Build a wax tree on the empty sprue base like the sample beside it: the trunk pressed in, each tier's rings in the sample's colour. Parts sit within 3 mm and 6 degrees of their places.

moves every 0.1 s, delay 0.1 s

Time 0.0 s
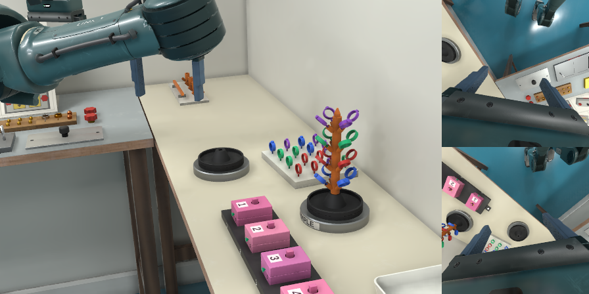C522 R473573502500600501408500540110e487527429 L413566555500600499408501540110e341528570

hold
B501500497
B505500489
B510500478
B515500468
B520500458
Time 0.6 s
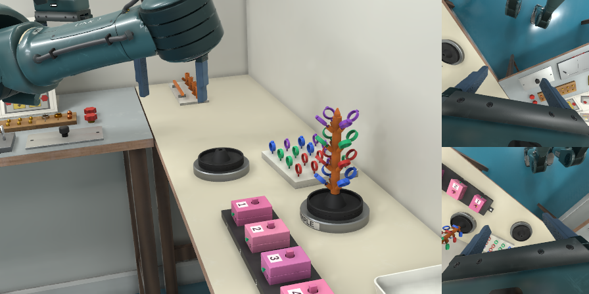C522 R476573500500600501410500544110e487527426 L418566555500600499410501544110e345528572

B524500449
B528500441
B531500434
B533500429
B534499425
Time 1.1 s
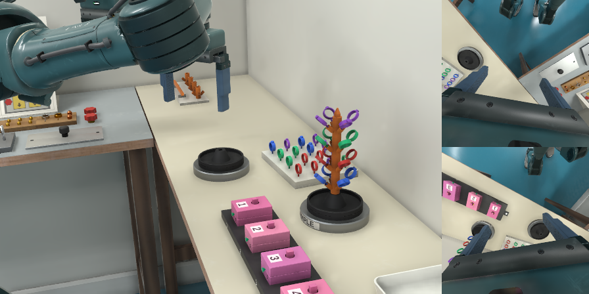C522 R487573487500600501422500562110e483527414 L442566554500600499422501562110e373528585

B535499423
B536499422
B536499422
B535499425
B533499429
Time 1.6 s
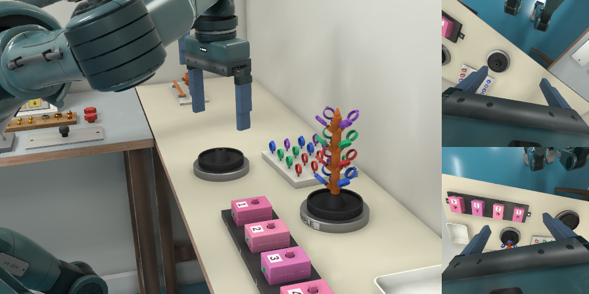C522 R497573465500600501444499583110e471527397 L474566543500600499443500582110e417528593

B530499434
B527499440
B524500448
B520500457
B515500467
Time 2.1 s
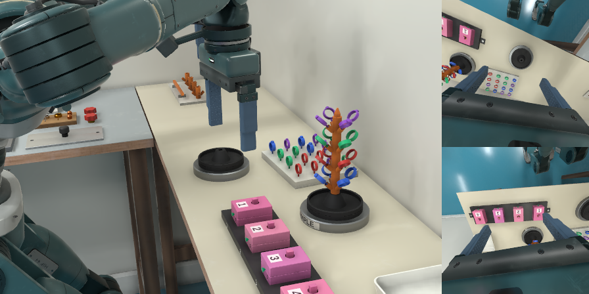C522 R500573447500600501464499593110e459527386 L496566527500600499464500593110e453528589

B510500478
B505501488
hold
hold
hold
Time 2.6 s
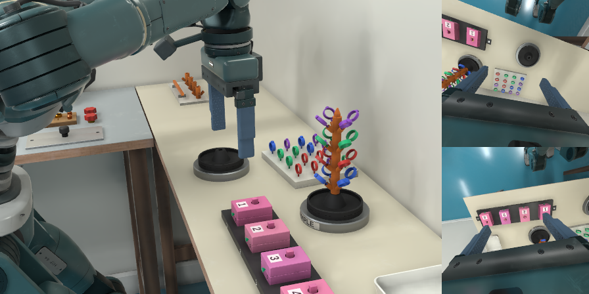C522 R500573443500600501469500595110e454527383 L500566523500600499469500595110e464528586

hold
hold
hold
L500500500500485500460e497489501
L500500500500470500460
L500499500500458500460e496488501
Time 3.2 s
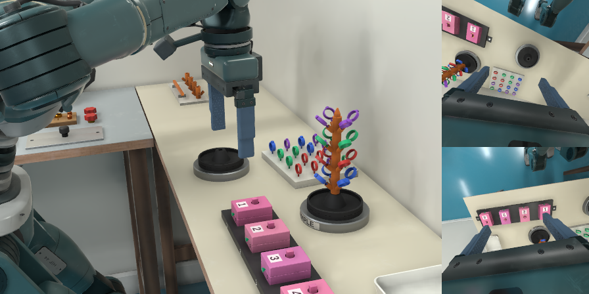C522 R500573443500600501469500595110e454527383 L500566523500600500455500589100e464526587

L500500500500450500460
L500500500500446500460
L500500500500446500460
L500500500500446500460
L501500500500446500462
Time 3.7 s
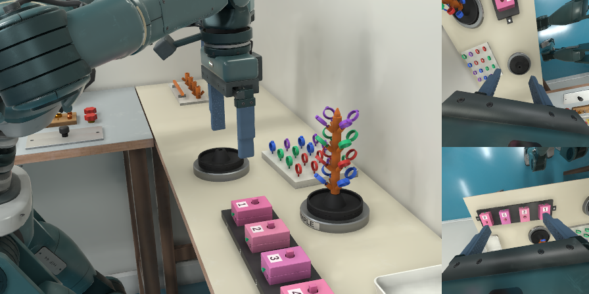C522 R500573443500600501469500595110e454527383 L500566523499600499401499515055e462521587

L500500500500446500500
L500500500500446500500
L500500501500446499500
L500500500500447499500e495488500
L500500500500454500500
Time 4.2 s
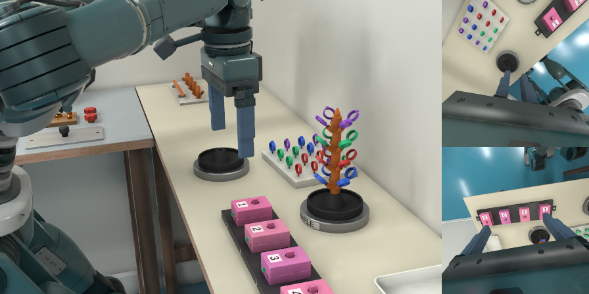C522 R500573443500600501469500595110e454527383 L500566523500600499436500424022e460517587

L500500500500463500500
L499501506501476500500
L497502513502486501500
L495505526503488501500
L493508538504485500500
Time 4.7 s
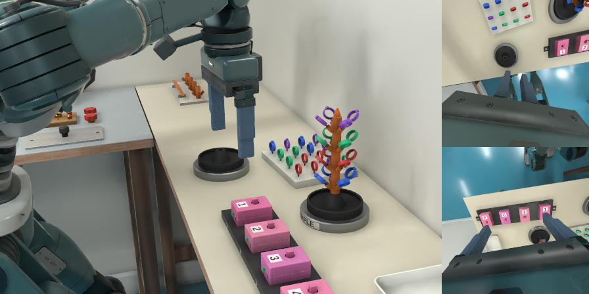C522 R500573443500600501469500595110e454527383 L499567527499600502482501402022e458513588

L492509545505483500500
L491509548506483500500
L490510549506482500500
L490510550506482499500e479498530
L490510551506482499500e478498528
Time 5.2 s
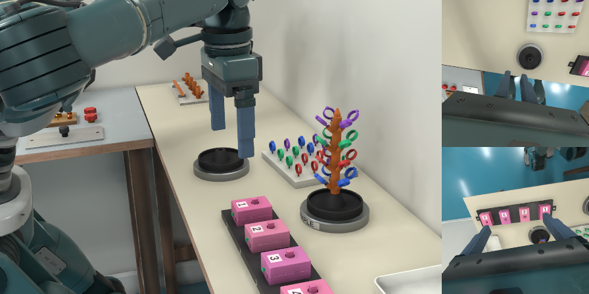C522 R500573443500600501469499595110e454527383 L494572552497599511515511402022e450513604

L490510551506482499500
L490511551506482498500
L490511552507483498500
L490511552507483498500
L490511551506483497500
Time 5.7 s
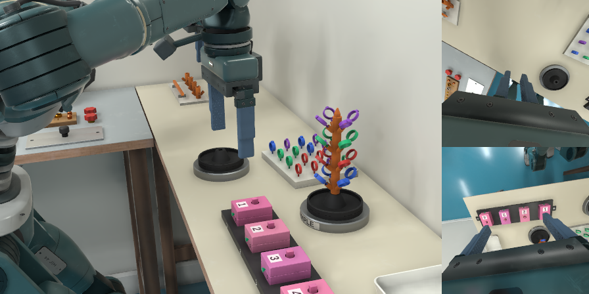C522 R500573443500600501469499595110e454527383 L487578580495598521547521414022e437514618

L491511552506483496500
L490512552507483496500
L490512552507482496500
L490512552507483496500
L490512553506483496500
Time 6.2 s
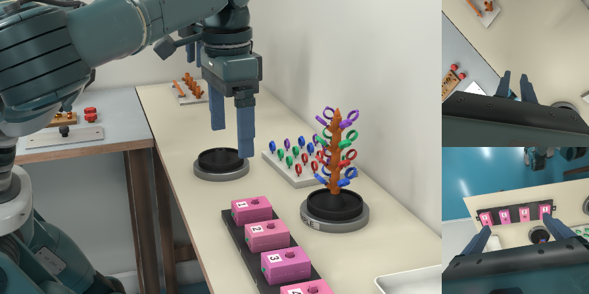C522 R500573443500600501469499595110e454527383 L481584609493595531574526438022e423519630

L490512553506483495500
L490513553507483494500
L490513552507484494500
L490513553507484494500e481508507
L490514553507484494500e484510506
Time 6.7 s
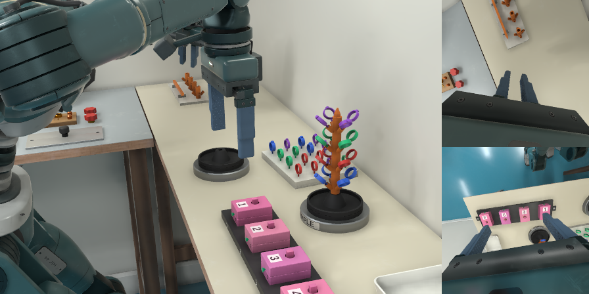C522 R500573443500600501469499595110e454527383 L474592638491591540592524468022e410527636

L491514552508484493500e485515506
L491515552508485493500e486519506
L490515552507485492500e487517505
L490516551507485492500
L491516549507486492500
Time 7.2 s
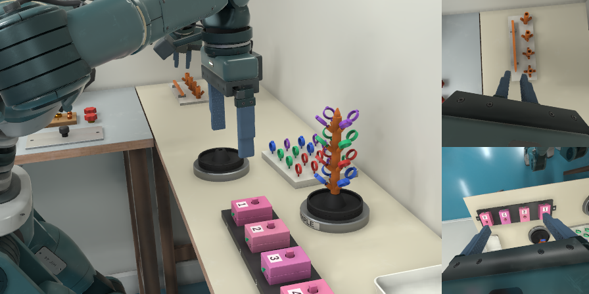C522 R500573443500600501469500595110e454527383 L468600667489586549599513499022e401535639

L492517546506487493500
L493516538505490494500
L495514529505492495500
L497511520503495496500
L499509512502497498500
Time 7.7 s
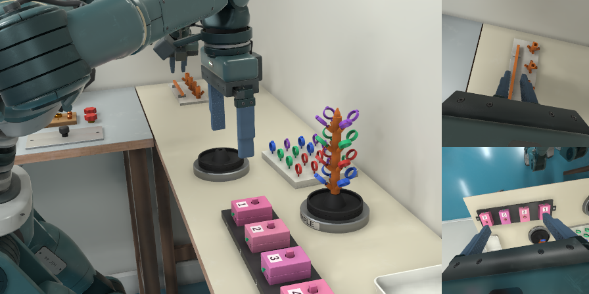C522 R500573443500600501469500595110e454527383 L463608688487582555598502521022e401539640

L500505506
hold
hold
L500500499
hold
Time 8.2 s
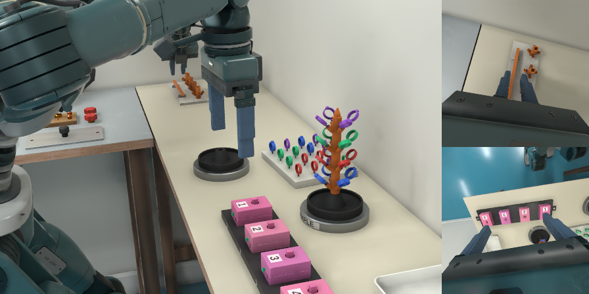C522 R500573443500600501469500595110e454527383 L463610690487582556597500522022e402540640

hold
L499512504
L498523507
L497524509
L497518510500500499500
L498514510
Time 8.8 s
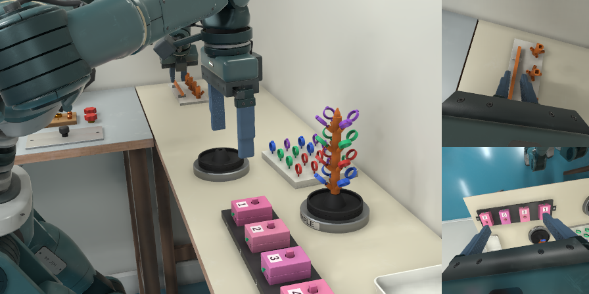C522 R500573443500600500469500595110e454527383 L462618693487582556597500522022e404543640

L499512508
L499509506
L499505504
hold
hold
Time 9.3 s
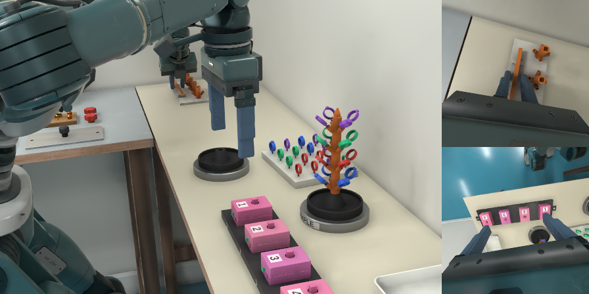C522 R500573443500600501469500595110e454527383 L461624697487582556597500522022e406545639

L500500500500500500478
L500500500
hold
hold
hold
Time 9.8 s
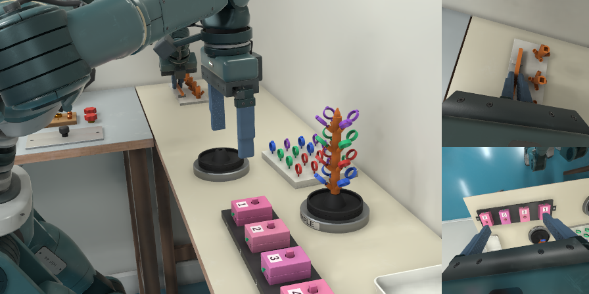C522 R500573443500600501469500595110e454527383 L461624697487582556597500522007e406545639

hold
L500499500
L500496500
L500491500
L500483500
L500477498499500500500
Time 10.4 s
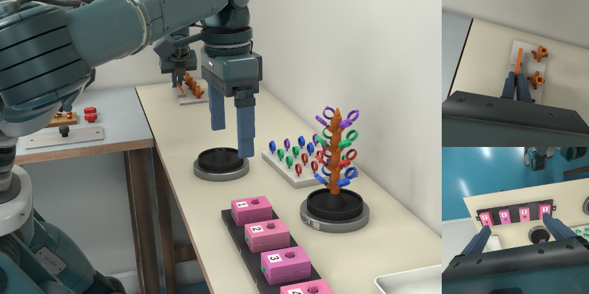C522 R500573443500600501469500595110e454527383 L461621697487582556597500522007e405545639

L501475490496500500500
L503476480493500499500
L506479466489500498500
L509481453486500498500
L510484447485500498500
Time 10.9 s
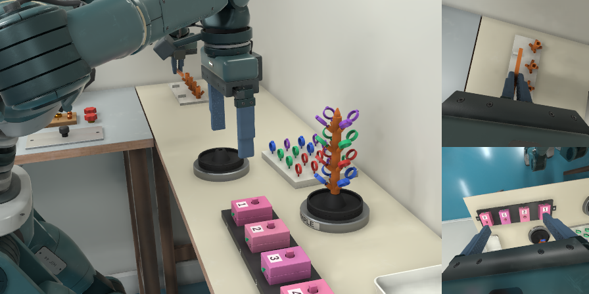C522 R500573443500600501469500595110e454527383 L463608685490589545598500522007e399541640

L510486445484500497500
L510488444484500497500
L510490443484500497500
L511491442484500498500e503494499
L511492442484499498500
